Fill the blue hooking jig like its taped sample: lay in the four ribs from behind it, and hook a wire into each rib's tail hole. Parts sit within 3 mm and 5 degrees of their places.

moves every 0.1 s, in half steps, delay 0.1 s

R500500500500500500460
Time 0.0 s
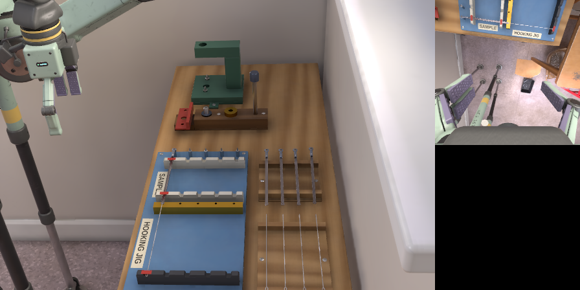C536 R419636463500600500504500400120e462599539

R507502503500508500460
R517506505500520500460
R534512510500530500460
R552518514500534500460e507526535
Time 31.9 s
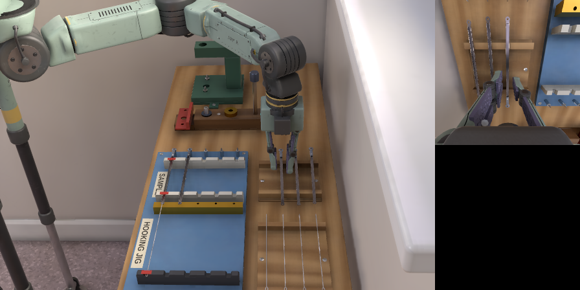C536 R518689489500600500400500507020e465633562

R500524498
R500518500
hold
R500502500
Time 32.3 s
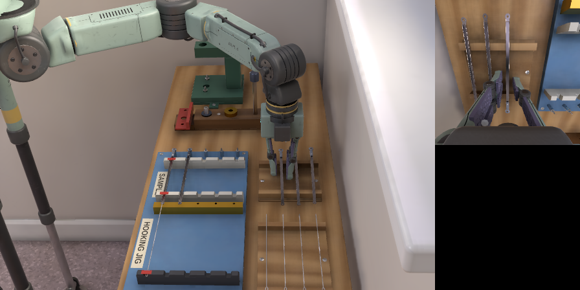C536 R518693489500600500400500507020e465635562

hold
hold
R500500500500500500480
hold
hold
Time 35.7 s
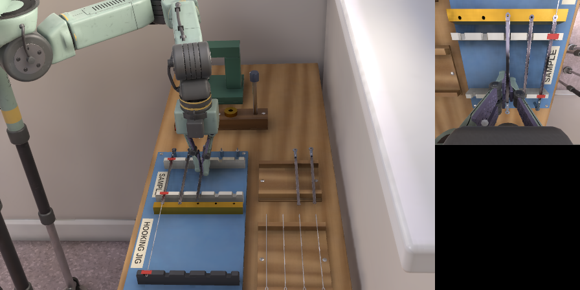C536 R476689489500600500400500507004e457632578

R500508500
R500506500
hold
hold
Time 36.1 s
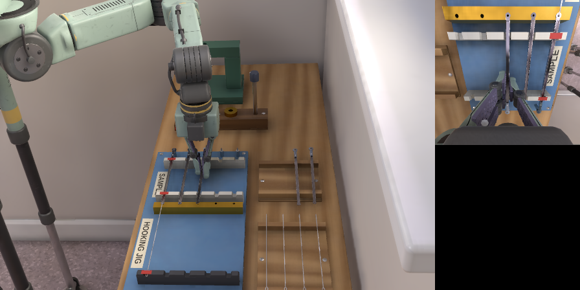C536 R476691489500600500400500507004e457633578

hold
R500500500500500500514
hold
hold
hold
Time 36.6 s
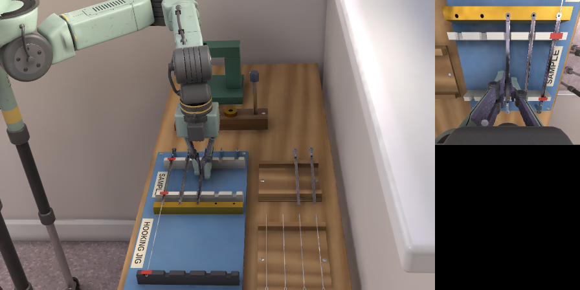C536 R476691489500600500400500507013e457633578

hold
hold
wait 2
R502484500
R508470498e501480496
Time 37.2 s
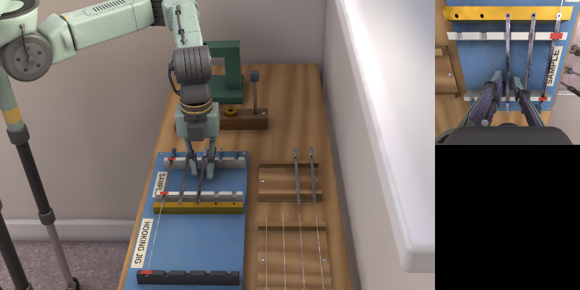C536 R476690489500600500400500507020e457633578

R538466499e506476487
R571474498e510484480
R596488500e513496475
R606496498e518500466
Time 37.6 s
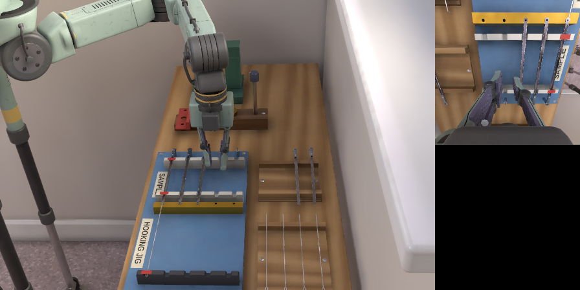C536 R489684489500600500400500507020e459630574

R610500499e521502459
R610502499e522502455
R610502499e523502449
R604504498e520498447
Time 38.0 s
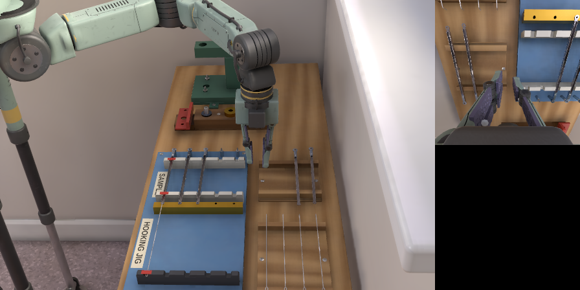C536 R509684489499600500400499507020e462630567

R587510497e517502452
R569516499e515512460
R538522499e508514478
R518524499
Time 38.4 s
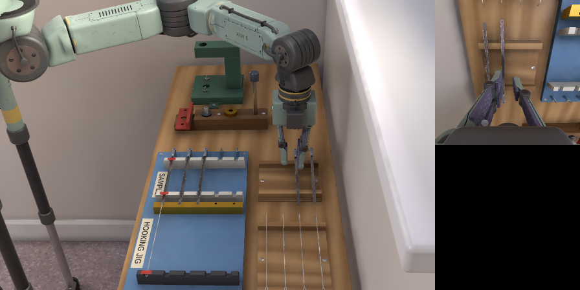C536 R526687488499600500400499507020e467632556

R504518499
hold
R500500500
hold
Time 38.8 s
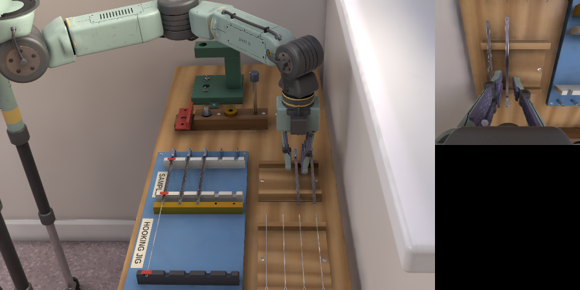C536 R526689488500600500400500507020e467633556

R500502500
R500512500
R500522500
R502524500
R500518500
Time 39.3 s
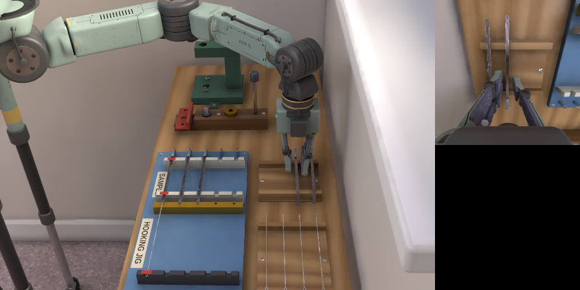C536 R526691488500600500400500507020e467634556

hold
R500504500
hold
hold
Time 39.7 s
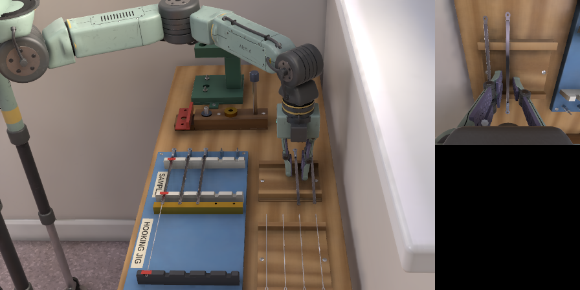C536 R527694488500600500400500507020e467635556

R500500500500500500480
hold
hold
hold
hold
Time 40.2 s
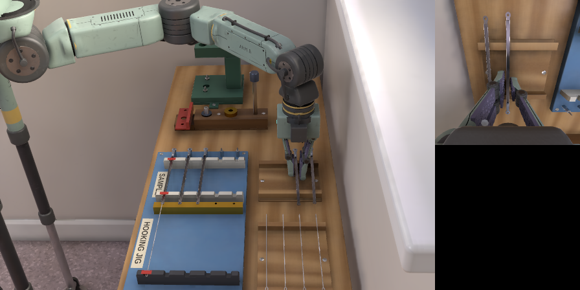C536 R527694488500600500400500507007e467635556

hold
hold
hold
R500496500
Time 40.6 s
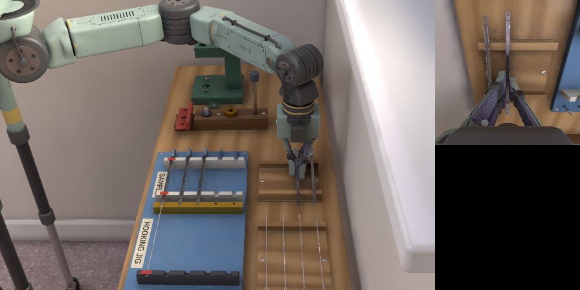C536 R527694488500600500400500507004e467635556

R500486500
R496474499
R480458500
R457452500e491472526
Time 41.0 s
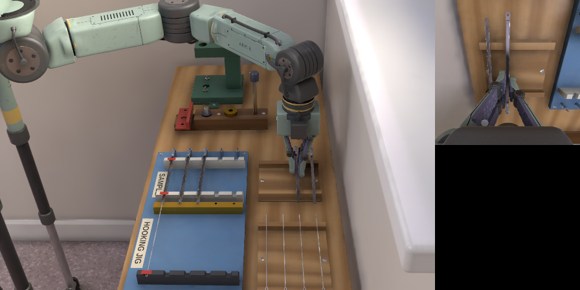C536 R526690488500600500400500507004e466633557

R429464502e486476541
R407486502e480486553
R396500502e479500551
R392500500e480500545
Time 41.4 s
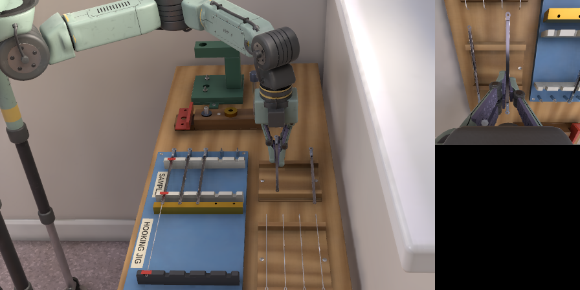C536 R510684488501600500400501507004e462630567

R402498501e483498536
R413500501e485500529
R429506500e490504520
R445512500e492502514
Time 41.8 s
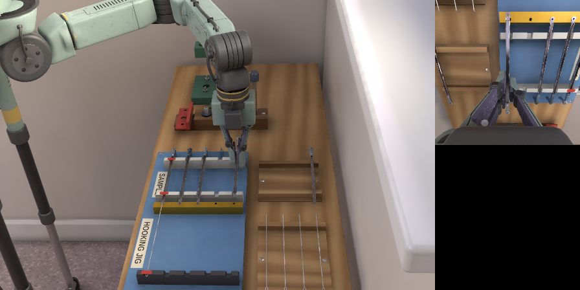C536 R491684489501600500400501507004e459630574

R467518500e496506509
R486518501
hold
hold
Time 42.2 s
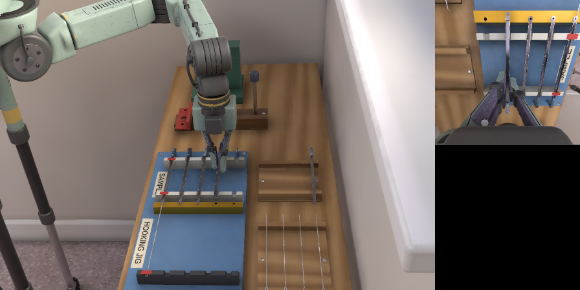C536 R485688489500600500400500507004e459631575

hold
R500502500
R500504500
R500508498
R500510498
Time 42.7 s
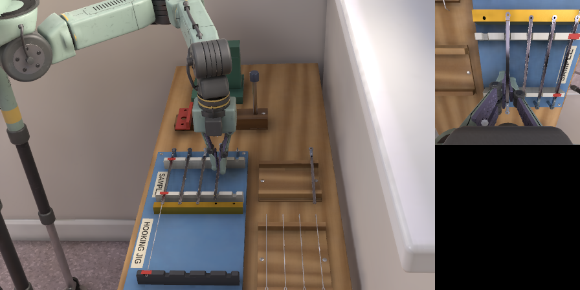C536 R485688489500600500400500507004e459631575

R500512500
R500510500
R500508500
hold
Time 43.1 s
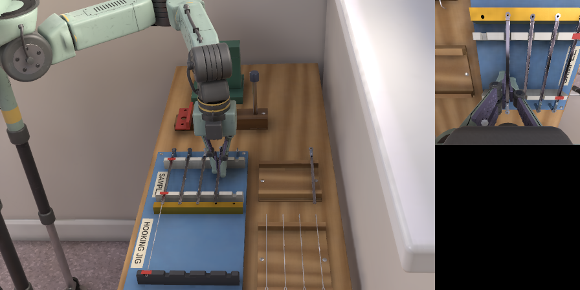C536 R485690488500600500400500507004e459633575

hold
hold
R500500500500500500514
hold
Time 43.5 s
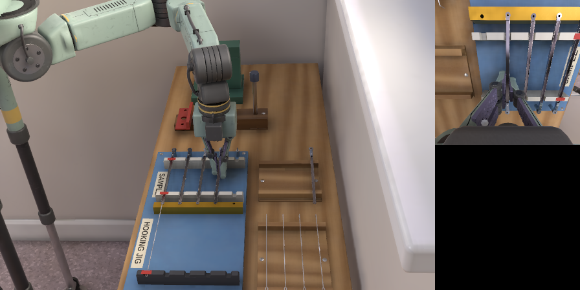C536 R485691488500600500400500507004e459633575

hold
hold
hold
hold
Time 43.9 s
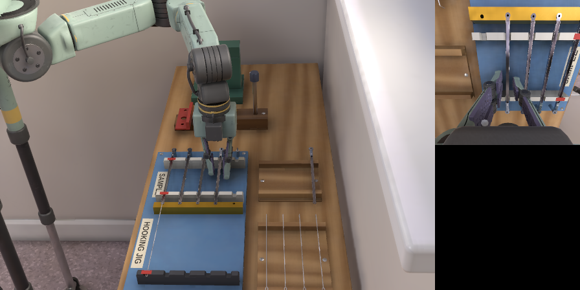C536 R485691488500600500400500507020e459633575

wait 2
R502484502
R508470500
R539468501
R571476498e513486473
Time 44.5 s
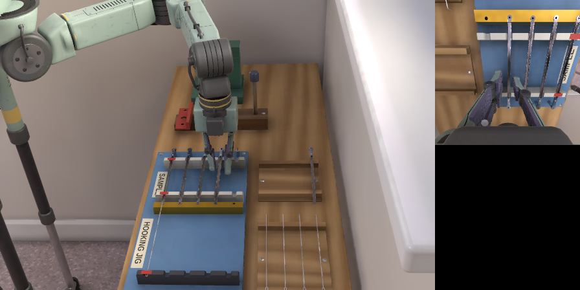C536 R488686489500600500400500507020e459631574

R598488499e517488464
R606496500500502500500
R608500501
R610500501
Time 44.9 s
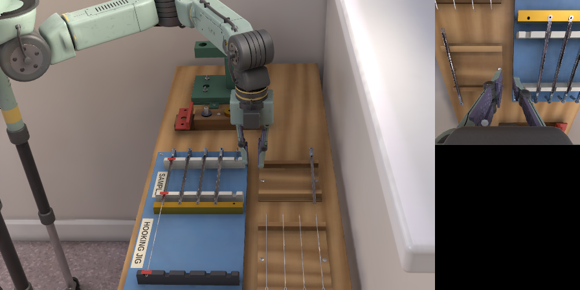C536 R509684489499600500400499508020e463630566

R610500501502502498500e521498441
R604504500e518494437
R587510499
R565518500
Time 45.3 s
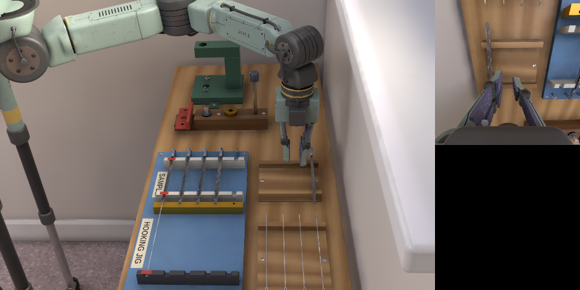C536 R530685489499600500400499509020e467630553

R541522500
R518524501
R506516499
hold
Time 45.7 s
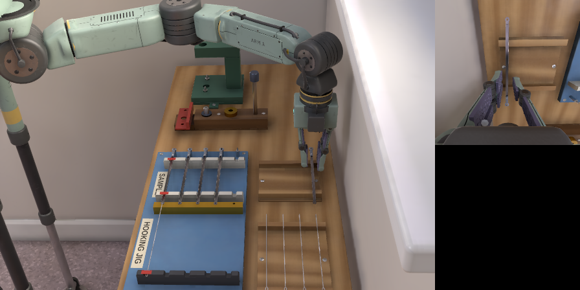C536 R535689489499600500400499509020e468632549

hold
hold
R500512500
R500524500
R500526500
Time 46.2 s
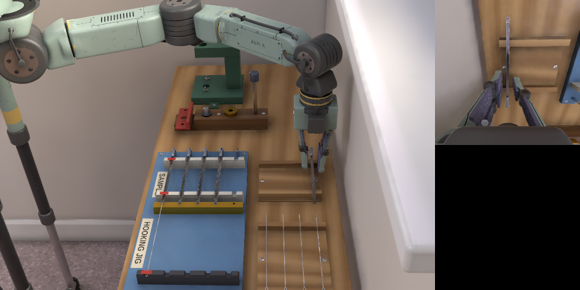C536 R535690489500600500400500509020e468633549

R500516498
R500508498
hold
hold
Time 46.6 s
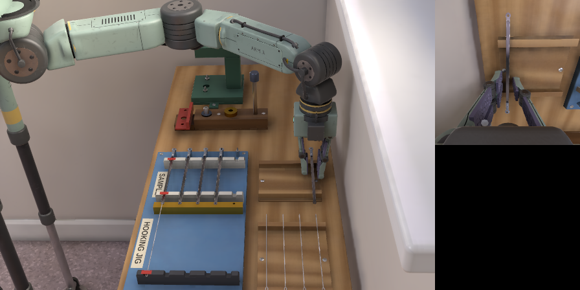C536 R535694488500600500400500509020e468635549

hold
R500500500500500500480
hold
hold
hold
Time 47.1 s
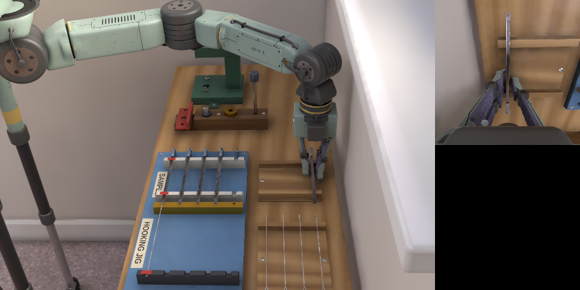C536 R535694488500600500400500509012e468636549

hold
hold
hold
hold
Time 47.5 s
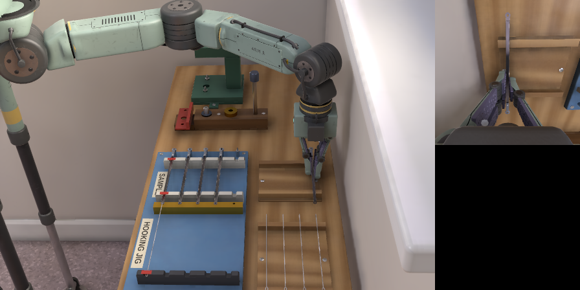C536 R535694488500600500400500509004e468636549

R500492500
R500482500
R490466500e499476506
R471452499
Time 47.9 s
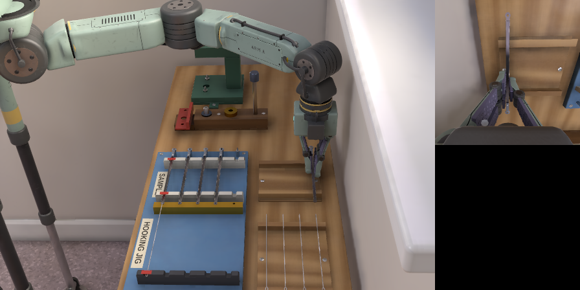C536 R535691488500600500400500509004e468633550

R445454498
R416476500e483490558
R400494499e478494565
R394500500498498502500e480498557
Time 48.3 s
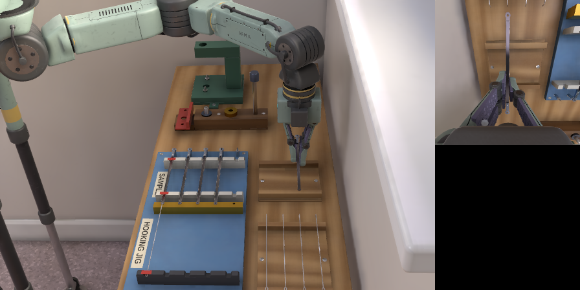C536 R522684488501600500400501509004e465630561

R398500497e481498549
R408500497
R420504497
R435508498500498502500
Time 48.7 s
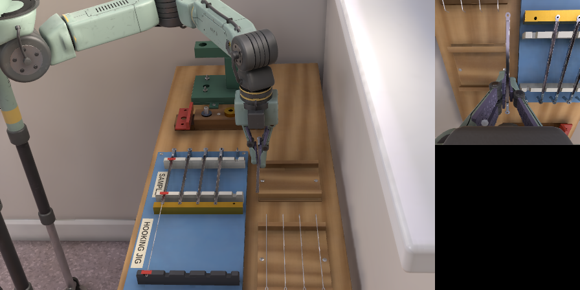C536 R502684488501600500400501508004e461630570

R455514500
R478518500
R492516500
hold
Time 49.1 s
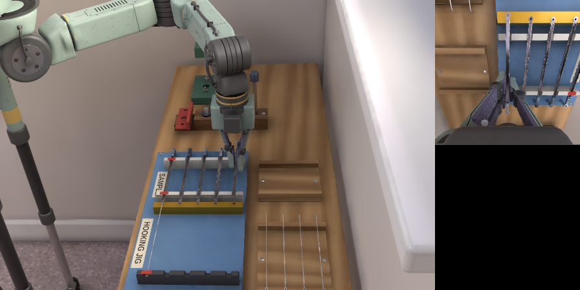C536 R494687488500600500400500507004e460632572

hold
hold
R502502500
R502506500
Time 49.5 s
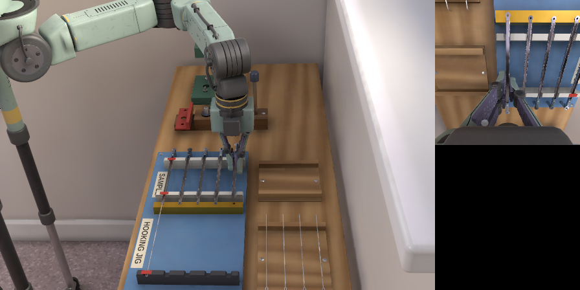C536 R494688488500600500400500507004e460632572

R500510500
R500510500e500498500
R500510500
R500508500
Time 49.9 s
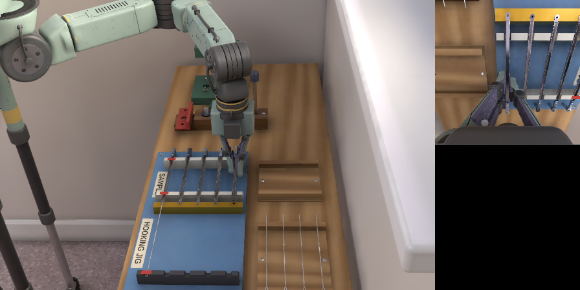C536 R494690488500600500400500507004e461632572

R500508500
hold
hold
hold
R500500500500500500514
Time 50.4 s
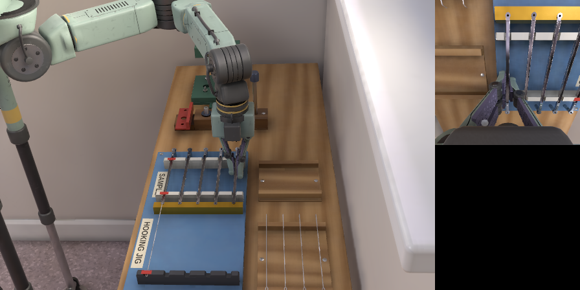C536 R494691488500600500400500507004e460633572

hold
hold
hold
hold
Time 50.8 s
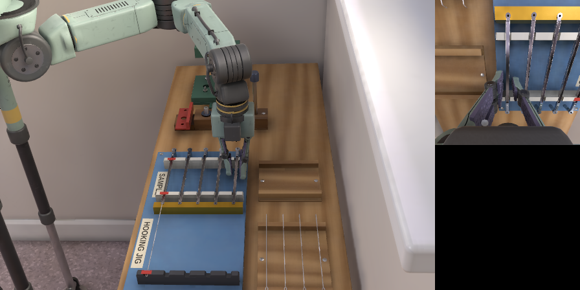C536 R494691488500600500400500507020e460633572

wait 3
R500484498
R501472494
R510466466
R520474435e528482434
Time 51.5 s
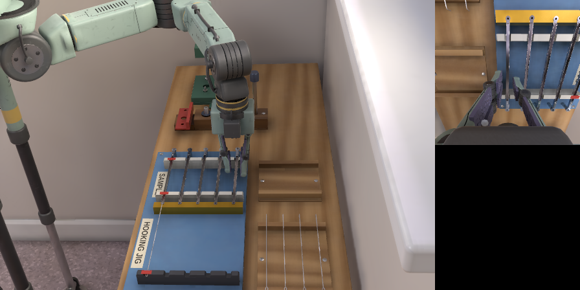C536 R494688487500600500400500507020e461632571

R525486410e532486414
R528496401e530494404
R529500395e527500397
R529500397e521500396
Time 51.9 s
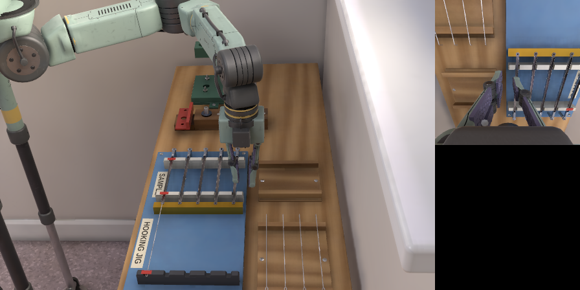C536 R499684468500600500400500507020e468629550

R529500399e514500395
R528504403e509502397
R524512422e502508418
R517520442e500510437
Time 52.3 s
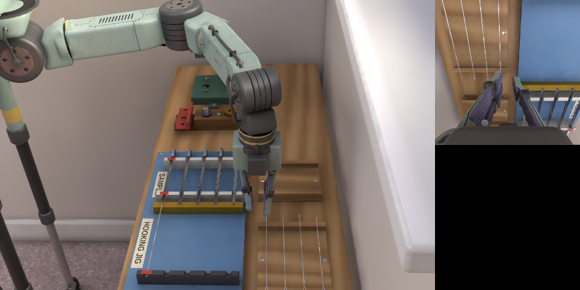C536 R505685448499600500400499507020e470630529

R512524465
R505522485
hold
R500506500
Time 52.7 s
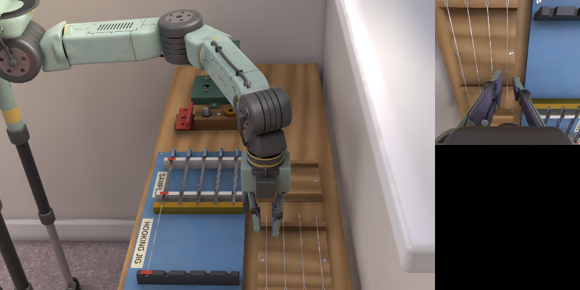C536 R507689442500600500400500507020e470632524

hold
hold
R500512500
R500522500
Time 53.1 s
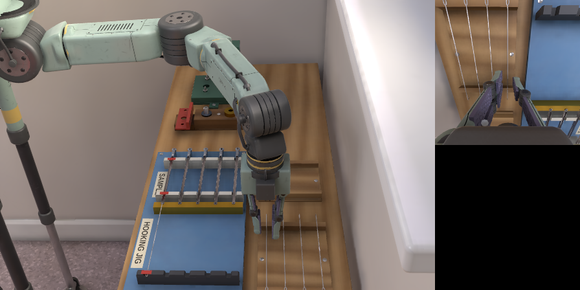C536 R507689442500600500400500507020e470632524

R500524500
R500516500
R500508500
hold
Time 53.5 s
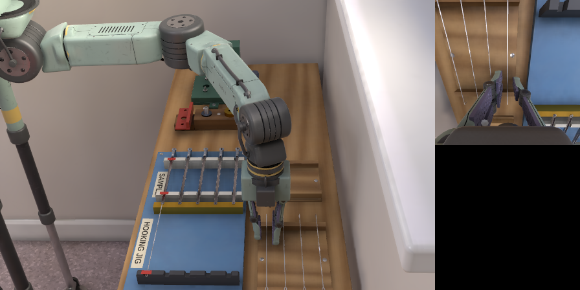C536 R507693442500600500400500507020e470634524

hold
R500500500
R500500500500500500480
hold
hold
